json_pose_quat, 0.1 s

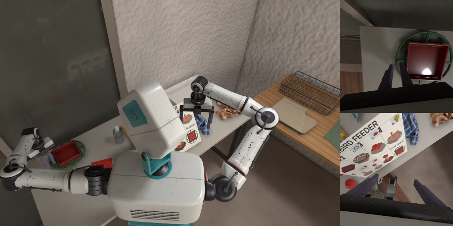R 414 -151 299, 0 0 -100, 0 -100 0, 128. L 310 665 40, 0 0 -100, 81 -59 0, 23. Base. Camera -359 -70 1120, 72 4 -69, 6 -100 0
{"right": {"position": [0.414, -0.151, 0.299], "rotation": [0.000, -1.000, 0.000, 0.000], "gripper": 0.128}, "left": {"position": [0.310, 0.665, 0.040], "rotation": [0.001, -0.891, -0.455, -0.002], "gripper": 0.023}, "base": [0.000, 0.000, 0.000]}

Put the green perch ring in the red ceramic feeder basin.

{"right": {"position": [0.413, -0.151, 0.299]}, "left": {"position": [0.310, 0.665, 0.062], "rotation": [0.002, -0.891, -0.454, -0.001]}}
